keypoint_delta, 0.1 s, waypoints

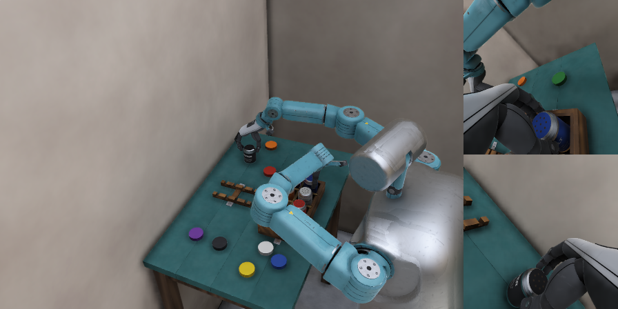R -13 1088 1401, 0 100 0, -96 0 29, 51, tips 15 14 125, 21 79 126, 4 80 125. L 204 1074 1173, 1 100 1, 22 0 -97, 43, tips 15 -17 124, 21 -76 126, 4 -75 125. Base. Camera 2004, -5 62 78, 100 8 0

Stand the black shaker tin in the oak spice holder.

R500505500493500503507500497t500504500i500495500m500495500 L500508500497500515503500485t500497500i500502500m500501500 B500500500
